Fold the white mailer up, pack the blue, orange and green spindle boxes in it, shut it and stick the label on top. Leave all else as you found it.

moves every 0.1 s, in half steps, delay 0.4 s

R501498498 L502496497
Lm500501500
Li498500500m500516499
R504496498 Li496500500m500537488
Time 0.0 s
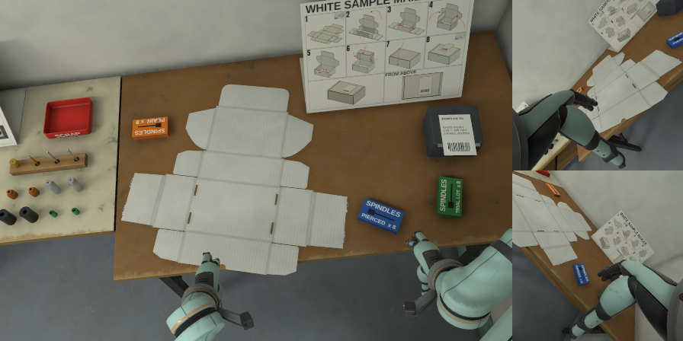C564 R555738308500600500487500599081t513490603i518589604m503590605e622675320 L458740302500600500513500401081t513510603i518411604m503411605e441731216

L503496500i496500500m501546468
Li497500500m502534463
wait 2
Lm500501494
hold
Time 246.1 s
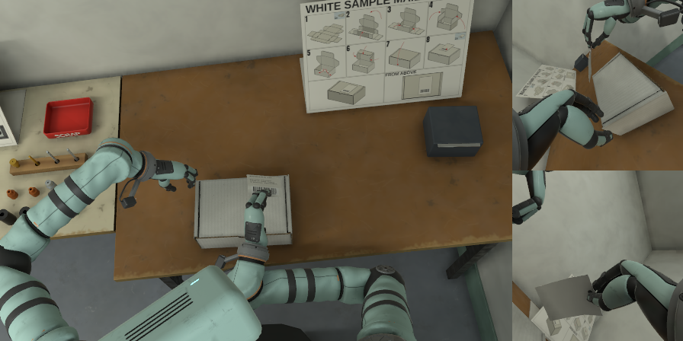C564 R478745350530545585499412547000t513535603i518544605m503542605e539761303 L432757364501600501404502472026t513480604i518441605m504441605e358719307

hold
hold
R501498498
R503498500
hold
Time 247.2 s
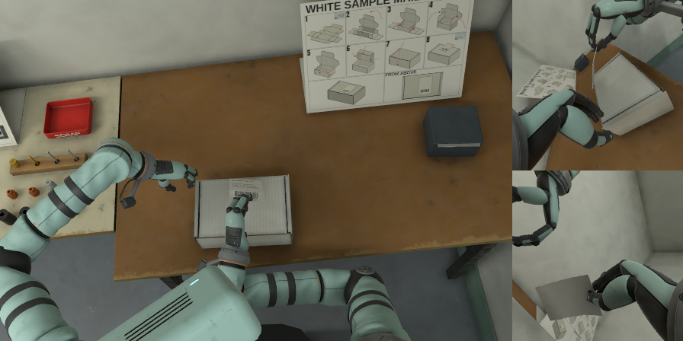C564 R471745349529545585499412547000t513535603i518544605m503542605e532762302 L432757364502600501404502472026t513480604i518441605m504441605e358719307

R502528494500500490500i499492496
R503528490 L508498499
R503528490t498509497e505504493 L542502500
R503528490 L578508504
R503528492 L594510506
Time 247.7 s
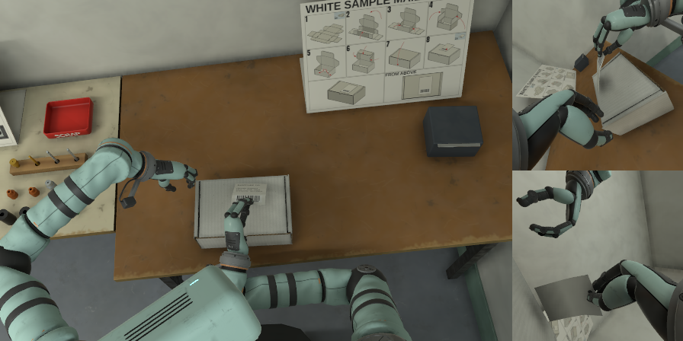C564 R471751349536538585483413546000t513535603i518544605m503542605e533761303 L432757364502600501404502472026t513480604i518441605m504441605e358719307

R504526491 L594510506
R501524488 L594508506
R500522490 L593508505
R500512493498500499500 L581512504
L566516500
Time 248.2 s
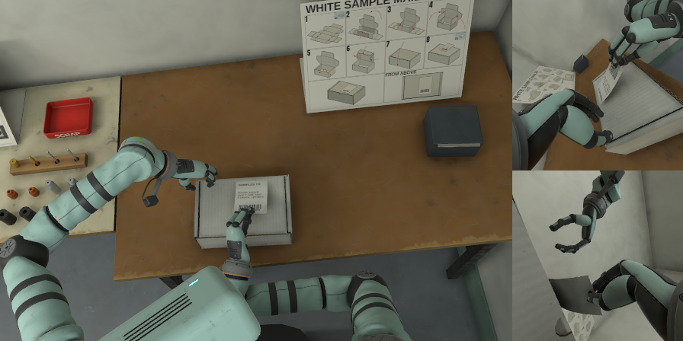C564 R471760346537538585482413546000t513534604i517543604m503542605e534763300 L446759365501600500404501472026t513480604i518441605m504441605e367722314

L543520499
L521522495
L506520495
L502516497
R501498498 L501508498
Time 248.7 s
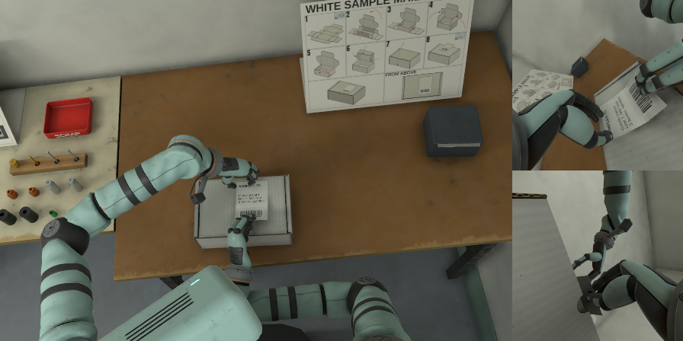C564 R471765345537538585482413547000t513534604i517543604m503542605e534765297 L468764367501600500404501472026t513480604i518441605m504441605e385725322

hold
hold
hold
R501496498t500505498i500497499m500498499
R501494498t501500500i500500501m500499500
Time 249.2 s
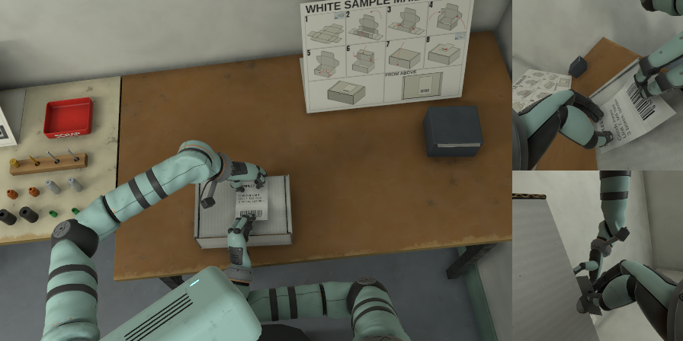C564 R471765345537538585482413547000t513534604i517543604m503542605e534765297 L471768367502600501404502472026t513480604i517441605m504441605e387727322

Rt500499500i500501500m500501500
R501494496t500498500i500501500m500502500 Lt500499501
R502494484t499498500i500502499m500503500
R501494471t499497500i500503500m500503500
R501494464t498492500i500508500m500510500
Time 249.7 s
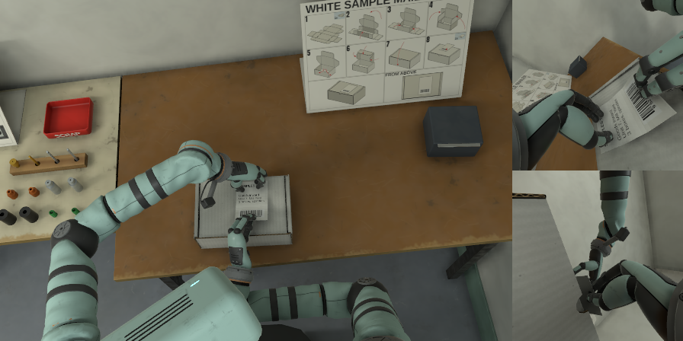C564 R471765345537538585482413547000t513534604i518544605m503542605e534765297 L471768367501600501404502472026t513481604i517441605m504441605e387727322

R506490460t497491500i500507501 Lt496500500
R527472458502500501500t496492499m500507500e525502493 L498508499t495501500
R554456462500500503500t496494499i500503500 L498512499t495502500
R575464485500500507500t497496499i500502500 Lt496503500
R589480507501502513500 L500508500t496503500
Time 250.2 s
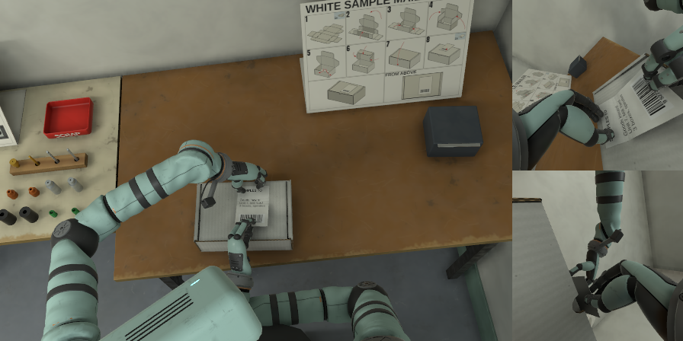C564 R471764340537538585482413547007t515528605i518548605m503547605e534767295 L471768367501600500404501472025t516479605i517441605m504441605e387727322

R594488516501502516500t499500500e593476490 L499492502
R593488517501500516500e594466488 L499476494t496503500
R593486515501502516500t500502500e593460480 L501472457t499502500
R586486510500502514500t501502500e585458477 L501482422t502500500
R552488503t501503501 L500496441
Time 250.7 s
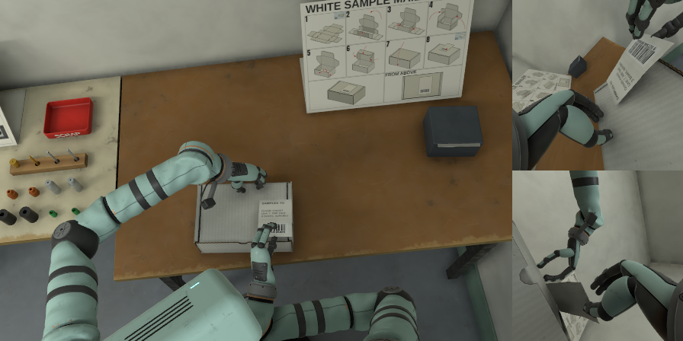C564 R487757334534540585487413547022t511520604i518554605m503554605e549765292 L471768366501600500404501472024t514479604i517441605m504442605e387728322

R517494500500502503500t502503501 L500510480
L497524500
R497500500 L499528502
L500516497
L498506496
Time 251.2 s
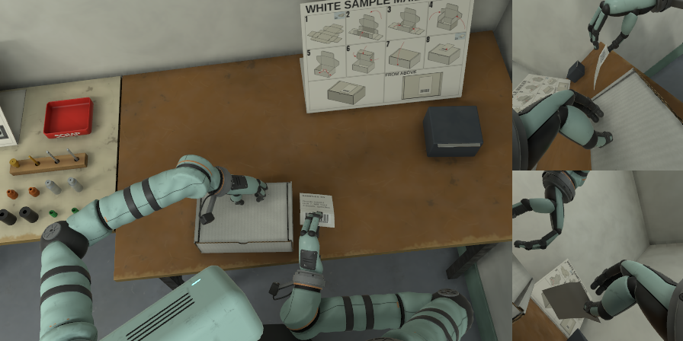C564 R509754338528545585498412547020t511521604i518554605m503554605e572755288 L472765356501600501404502472027t512481604i517441605m504441605e382726320

L500490497
L500474490t501499500
L501470457
R500496497 L502482425
L501498444
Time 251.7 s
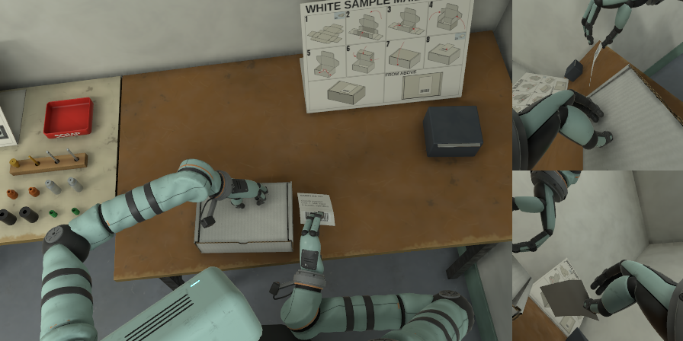C564 R509754338529545585499412547018t513524605i518554605m503554605e572756288 L471768356501600501404502472027t512481604i517441605m503441605e382729319

L498510482
L498522499
L500528500
L500516500
hold
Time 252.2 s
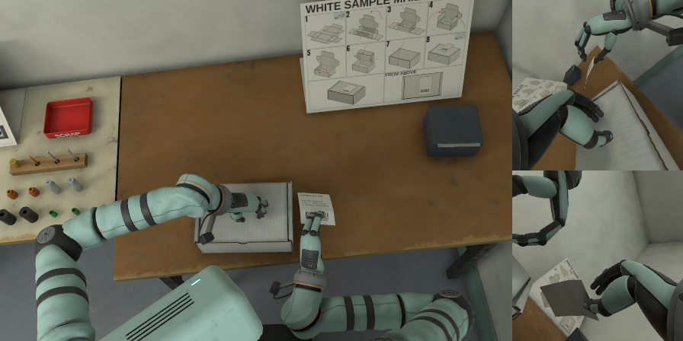C564 R509754338529545585499412547018t513524605i518554605m503554605e572756288 L472765346502600501404502472026t513480604i517441605m504441605e379727319

L500506497
hold
hold
hold
Rt500499499
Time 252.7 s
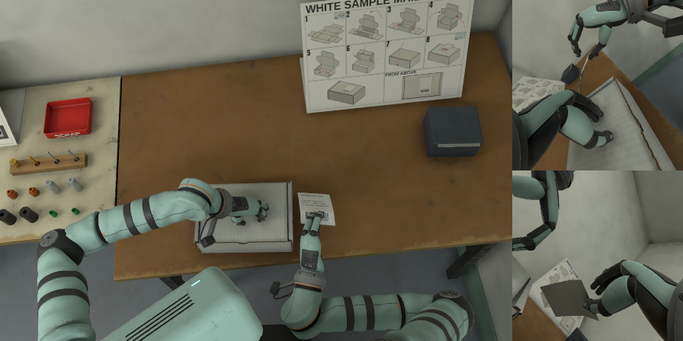C564 R509754338529545585499412547018t513524605i518554605m503554605e572756288 L472769346501600501404502472026t513480604i517441605m504441605e379730317

Rt500495499i500504500m500504500 L498498499t500505501i500495500m500495501
Rt500488499i500509500m500510500 L498474499t500512501i500488500m500488501
Rt500482499i500514500m500514500 L492446497t500520500i500485500m500482500e493476507
Rt500477499i500516500m500517500 L463430496t500518499i500484500m500482499
Rt500474497i500517500m500517500 L433432494t500512499i500489500
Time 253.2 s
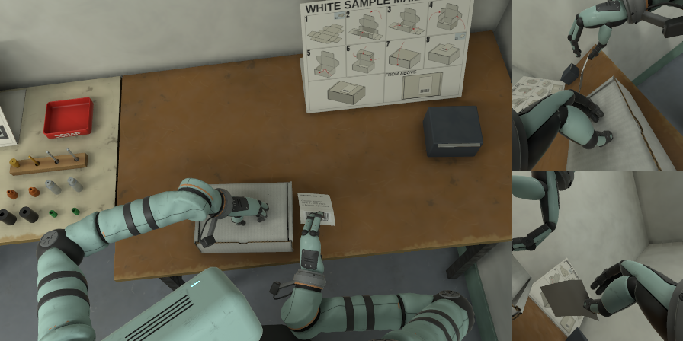C564 R509754338529545585499412547018t513524604i518554605m503554605e572756288 L472769346501600501404502472026t513480604i517441605m504441605e379730318

Rt500478497i500512500m500512500 L412448496t500505500m500495500
Rt501486497i500507500 L399466497
Rt501494499 L394478498i500499500
Rt500500501 L394482498
Rt500504502 L395484496
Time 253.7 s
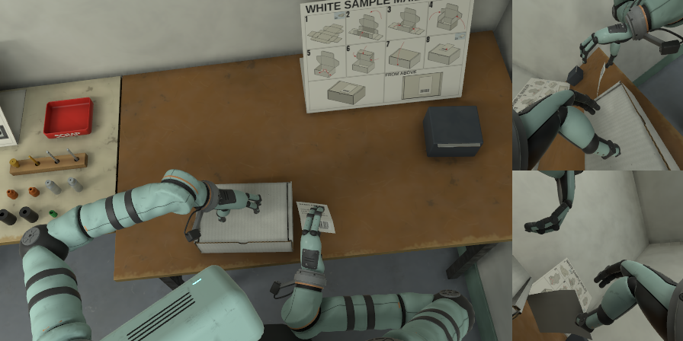C564 R509754339528545585499412547064t513497603i518574605m503574605e572756288 L464756346502600501404502472067t513501604i518422605m503420605e372722317

Rt500507502 L395484496
Rt500508502 L394484498
Rt499508501 L405484499
Rt499506501 L445490498
Rt499505501 L484496498
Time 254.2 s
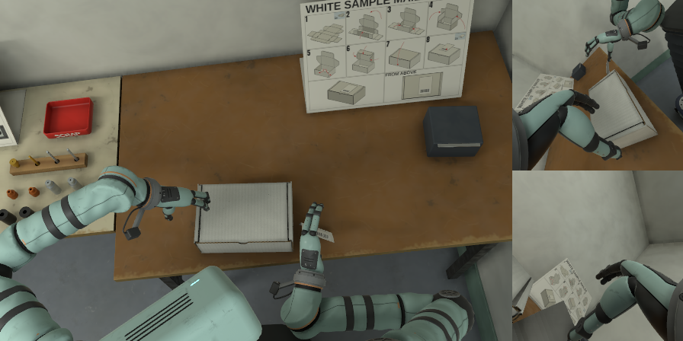C564 R509754339529545585499412547081t513485602i518581605m503580605e572756288 L435750345502600501404502472070t513502605i518419605m503419605e351713301

hold
Rt500503500
L501496498
Rt500501500 L500496497
Rt500499500
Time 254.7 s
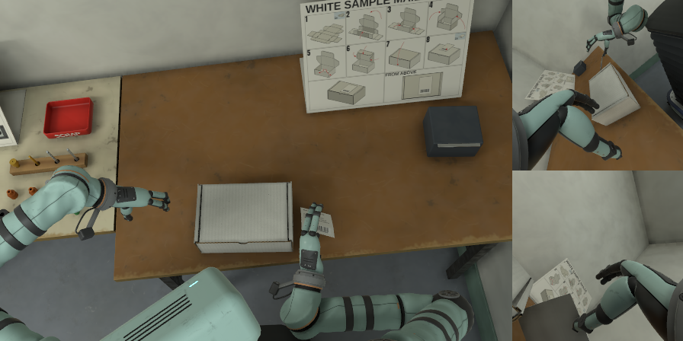C564 R509754338529545585499412547072t513496604i518581605m503580605e572756288 L416747345502600501404502472070t513502605i518419605m503419605e342707288

hold
Rt500499500
Rt500499500
hold
hold
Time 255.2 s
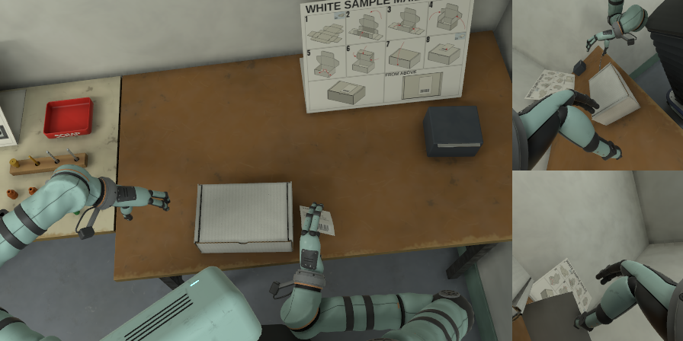C564 R509754338529545585499412547069t513499604i518581605m503580605e572756288 L416747345502600501404502472070t513502605i518419605m503419605e342707288

hold
hold
Rt501499501
hold
hold
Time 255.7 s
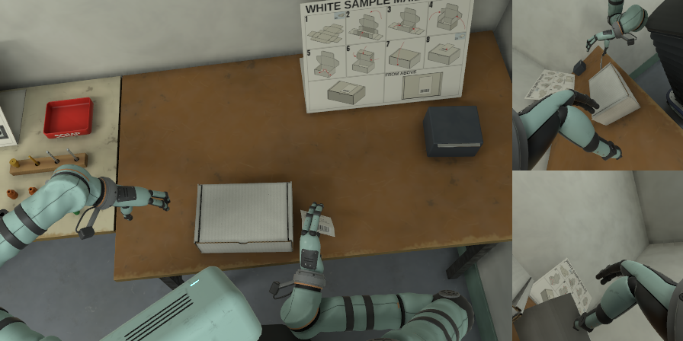C564 R509754339529545585499412547071t512497604i518581605m503580605e572756288 L416747345502600501404502472070t513502605i518419605m503419605e342707288

Rt500501500
hold
Re499508487
R501498498t500500499e497524459
Re493536434
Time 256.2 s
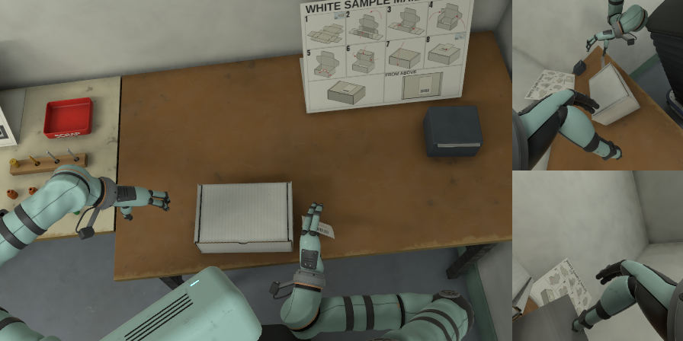C564 R509754339529545585499412547072t513496605i518581605m503580605e572756288 L416747345502600501404502472070t513502605i518419605m503419605e342707288

Rt499500499e487540422
Re479540419
Re472538416
Re466532417
Re475518445
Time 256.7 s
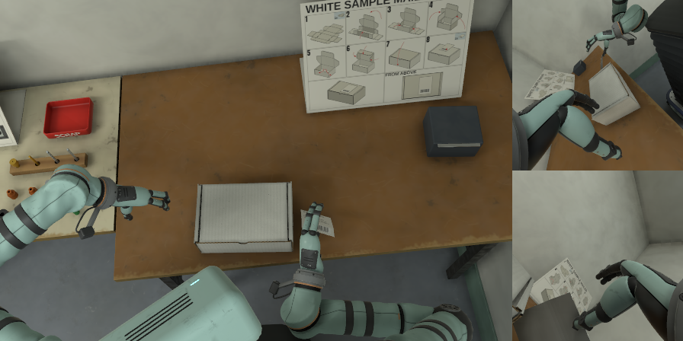C564 R509754339529545584499412548071t513497605i518581605m503580605e571761280 L416747345502600501404502472070t513502605i518419605m503419605e342707288

hold
hold
hold
R501452498t500502500i500498500m500497500 L523510519t500498500i500503500m500503500
R498410496i500492500m500492500 L545522540500502500500t500493500i500508500m500508500
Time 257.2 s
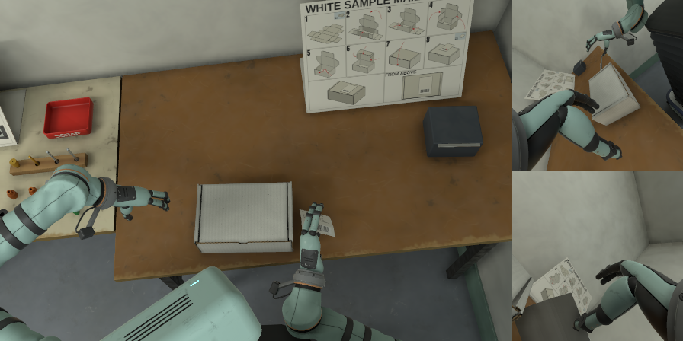C564 R509754339529545584499412547071t512497604i518581605m503580605e563770259 L416747345502600501404502472070t513502605i518419605m503419605e342707288

R484424498501500498500i500488500m500488500 L553528550500504500500t500489500i500512500m500512500
R468456500502502494500i500489500m500488500e457514540 L553528550t500490500i500511500m500512500
R457476499501504491500i500489500m500488500 L552526547502504501500t500490500i500512500m500512500
R451488497501504491500i500488500m500488500 L547524544t500490500i500510500m500510500
R449494496501502491500i500488500m500488500 L529512525t500490500i500505500m500505500
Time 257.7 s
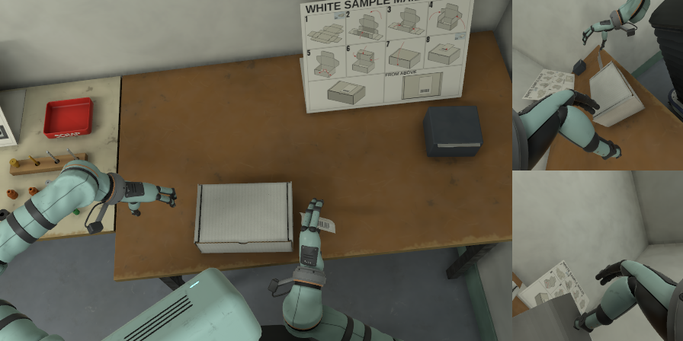C564 R509745338529545585499412547067t512498604i518578605m503577605e561771261 L421750349502600500404502472064t513500605i518423605m503422605e346711294

R451496497500502493500t500506501i500497500m500499500 L511502505503500500500t500498499i500503499
R454500502499502494500t501519500i500495498m501500498e458504524 Lt501486496i500512497m500507498
R460504508499500494500t502532497i499488495m501496497 Lt500499500i500501500m500501500
R463506511501498496500t503538491i499481492m500491496 Lt501488498i500506499m500504499
R463506511501498496500t502527492i500486494 Lt500504501i500495501m500498500
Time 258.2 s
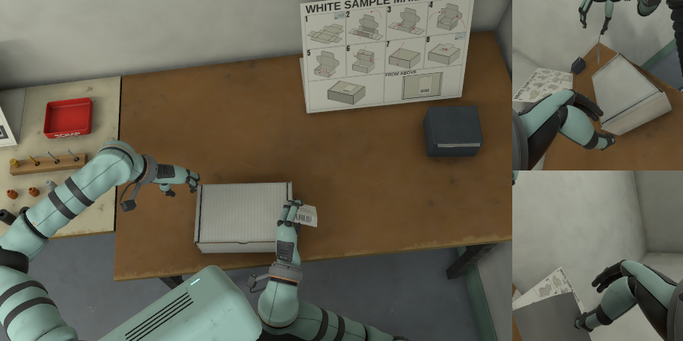C564 R497738338535542584494412547047t512499604i518559606m503558605e546774269 L433757361501600499403501475032t513484605i518439605m504439605e358718307

R463506511499500494500t502522490i500484494m500485497
R463506508499500494500t502515493i500485495 Lm500498501
R463506508501498496500t502516491i499482493m501489498
R463504511501498496500i500482492m501492498
R463506511501500496500t502513494i500486495m500495500
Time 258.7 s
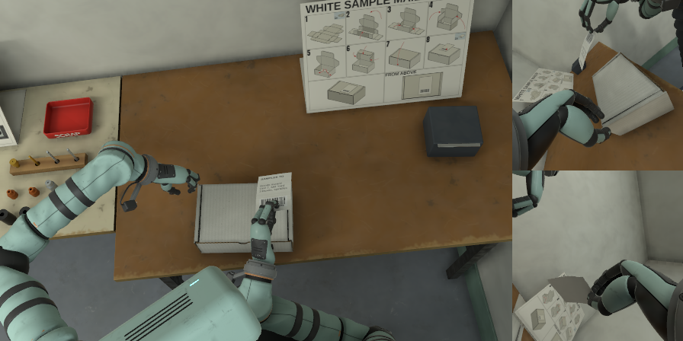C564 R485740341537540584490412547000t514535600i517543600m503550601e536775274 L433757361501600500403501475017t513474603i518446604m504443604e358718307

R467506508499500494500t501506498i500491497m500498501e474494516
R480502503t500501500i500495498m500501501
Rt500498501i500497499m500501501
Rt499496501i499499500m500501501
Rt499495501i500501501m500499500
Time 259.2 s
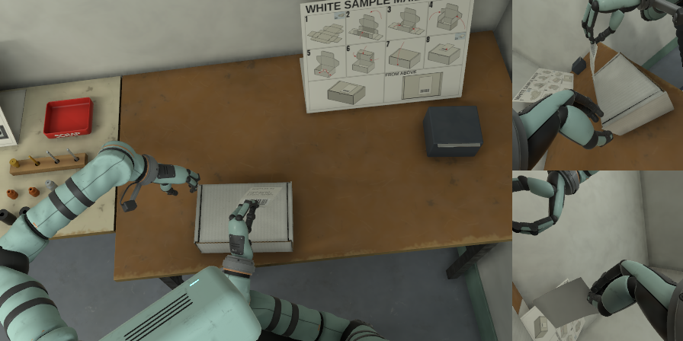C564 R474742344540538584485413547000t514533601i517540603m504541603e527774277 L433757361501600500403501475027t513480604i518441605m503441605e358718307

Rt500495501i500502501m500499500
Rt499496501i500503501m499500500
Rt499500502i500512502m500510501 L503496500
R501496498t499502501i500511501
hold
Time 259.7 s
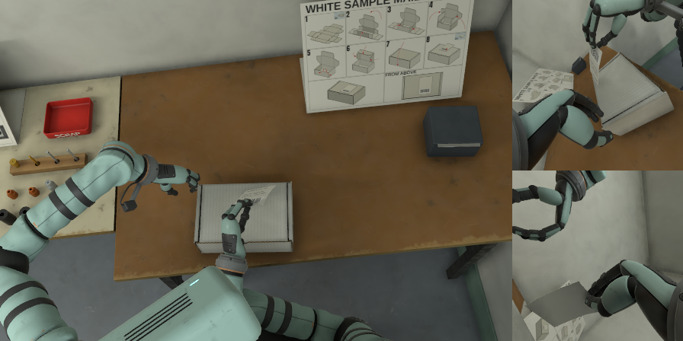C564 R472743345540538583484413547001t514528603i518539603m504543605e525774279 L433757361501600500403502475027t513480604i518441605m503441605e358718307

Rt499502500m500503500 L502496497
hold
hold
hold
L502496497
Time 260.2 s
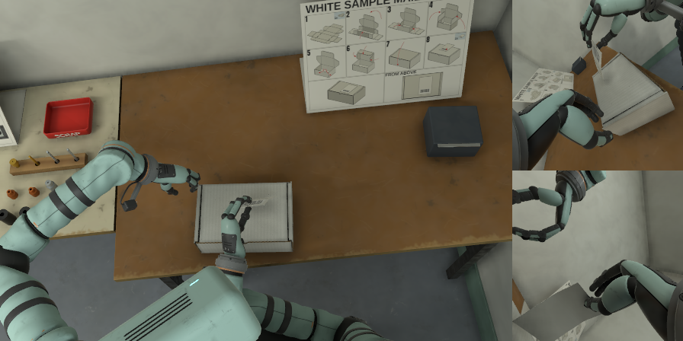C564 R471743345540538583484413547012t513526605i518551605m504551606e525774279 L433757362502600500403502475027t513480604i518441605m503441605e358718307

Rt501500500
hold
hold
hold
hold
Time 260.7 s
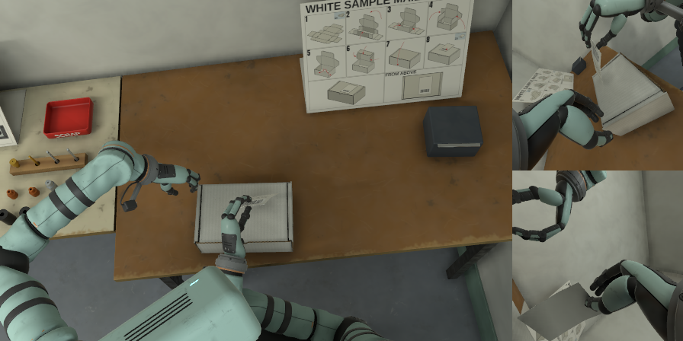C564 R471743345540538583484413547012t512527605i518552605m504552605e525774279 L433757361502600500403502475027t513480604i518441605m503441605e358718307

Rt500499500
R503498500500500503500
R504498505500500510500
R504498512502498518500
R504496515501498523500t500500499
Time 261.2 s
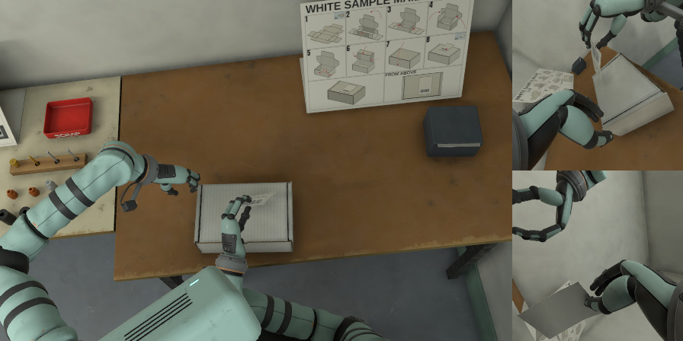C564 R471743345540538583484413547012t513527605i518552605m504552605e525774279 L433757361502600500403502475027t513480604i518441605m503441605e358718307

R504496515500500524500
R504498515501500523500
R504498515500500520500
R504504508501500513500
R502510501
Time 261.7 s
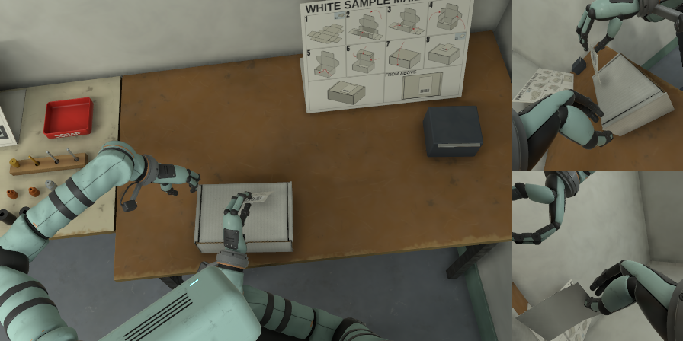C564 R471743347535542584494412547013t513526605i518552605m504552605e524774278 L433757361502600500403502475027t513480604i518441605m503441605e358718307

R503512500t500500501
R502514497
R502516487
R501520474503500500500
R501522471504500501500e513504485
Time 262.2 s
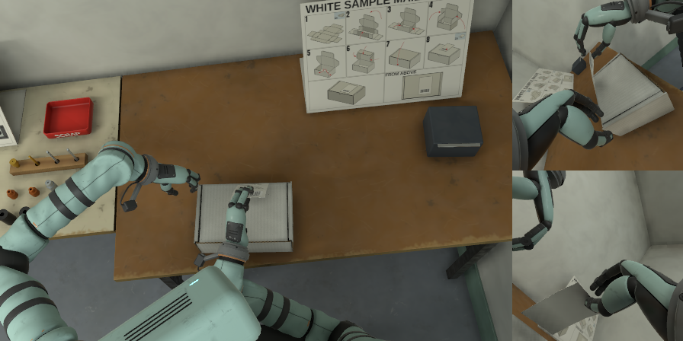C564 R472745351528546584507412546013t513526604i518552605m504552605e522774277 L433757361502600500403502475027t513480604i518441605m503441605e358718307

R503524472
R503526475503500500500
R502528477
R501530481
R501530481
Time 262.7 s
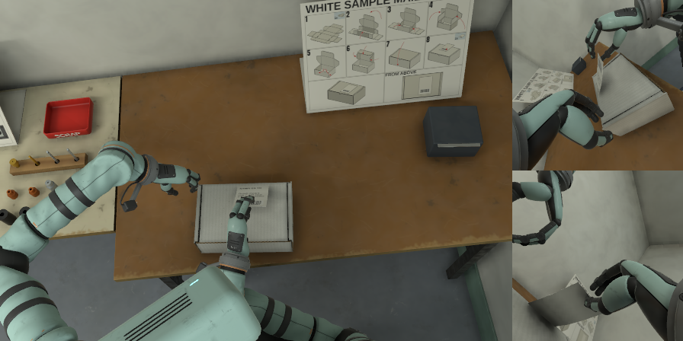C564 R472750347528545585507411545013t513526605i518552605m504552605e524775273 L433757361502600500403502475027t513480604i518441605m503441605e358718307

R502532484
R501530488497500500500
R502516494
R502504497t500500499
hold
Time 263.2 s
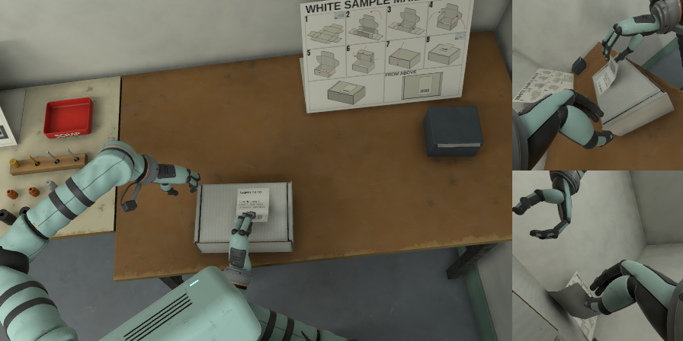C564 R472759341528544585506410544013t513526605i518552605m504552605e527777267 L433757361502600500403502475027t513480604i518441605m503441605e358718307

hold
hold
L549502500
L595508501
Rt501500501 L609510502
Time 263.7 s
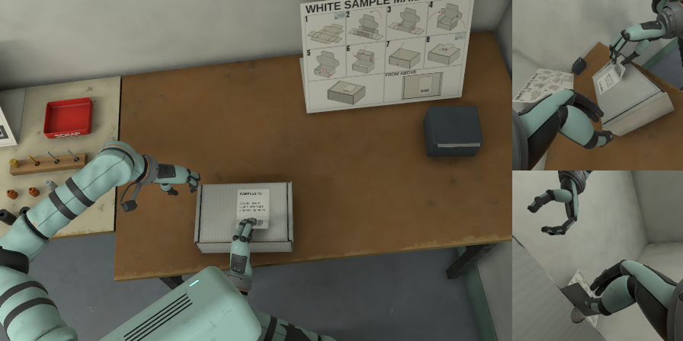C564 R472764340528545585506411545013t513527604i518552605m504552605e527777265 L433757361502600500403502475027t513480604i518441605m503441605e358718307

L610508500
L610508500
L603510500
L574520496
L542528493
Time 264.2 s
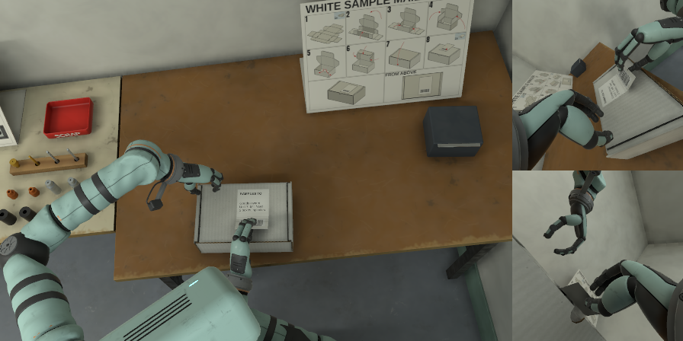C564 R472764340528545585506411545013t513526604i518552605m504552605e527777265 L449759362501600500403501475027t513480604i518441605m504441605e368721315

Rt499500500 L519526494
L505522496
L501522496
L500518497
Rt499501499 L500514497
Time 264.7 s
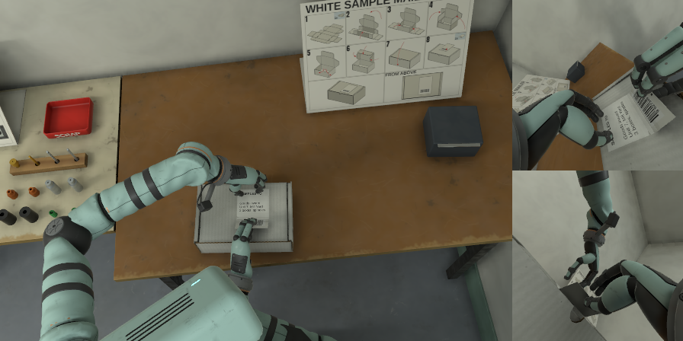C564 R472764340528545585506411545013t514526605i518552605m504552605e527777265 L472765362501600500403501475027t513480604i518441605m504441605e385725322

Lt500499500
Lt500493500i500504500m500502500
L500510500t501486497i500508498m500504499
L500494500t502481495i500511497m500506498
Rt499502500 L502478494t501484496i500507498m500504499
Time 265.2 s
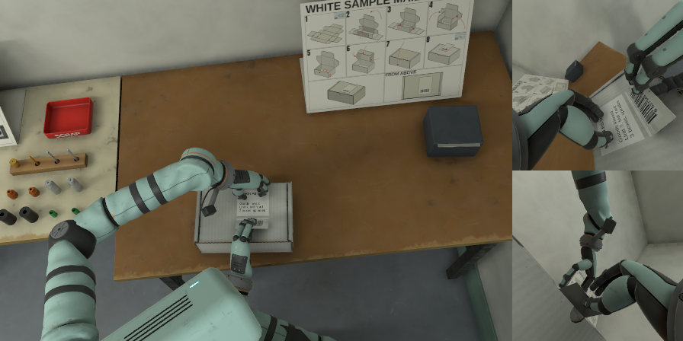C564 R472764340528545585506411545014t513525605i518552605m504552605e527777265 L472768362502600501403502475027t513481604i518441605m503441605e386727321

L503470465t499509502i500493502m500496501
L500478438i500490503
L499494450
L500506476
Rt500499500 L500516493
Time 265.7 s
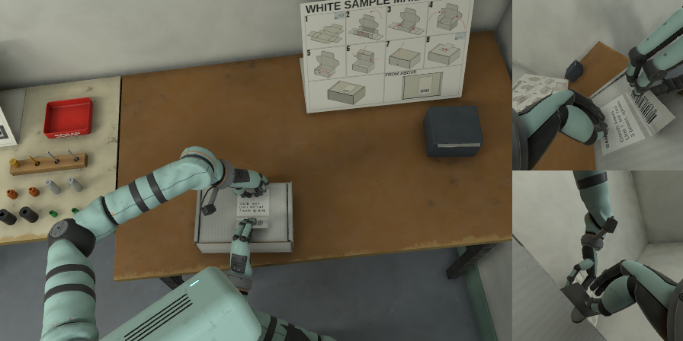C564 R472764340528545585506411545013t512527604i518552605m504552605e527777265 L472767362501600500403501475004t514466600i518451603m503447603e386726322

L501520498
L501522498
L501520498
L500516497
Rt501501500
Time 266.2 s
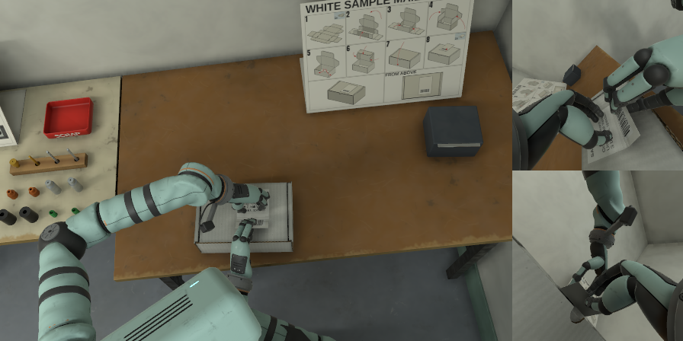C564 R472763340528545585506411545012t512527604i518552605m504552605e527777265 L472766352502600501403502475026t512480604i518441606m503441605e382726320

Lt501500501m500500501
hold
hold
R501498496 Li501500500
R501498491
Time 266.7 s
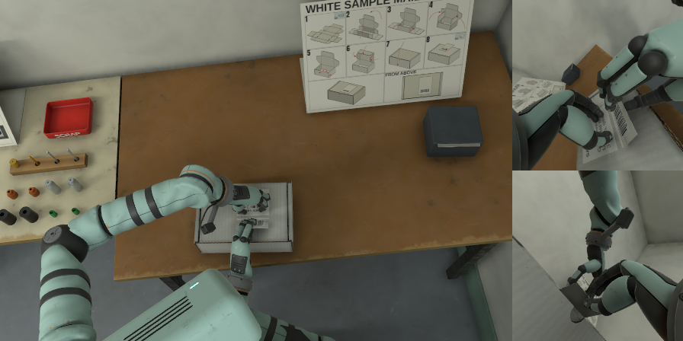C564 R472763339528545585506411545014t512526605i518552605m504552605e527777265 L472769352502600501403502475026t512480604i517441605m503441605e382728320

R501496488 Lt502501501m500499501
R502496487
R501498488 Li500499500
R501498488
Re502500501
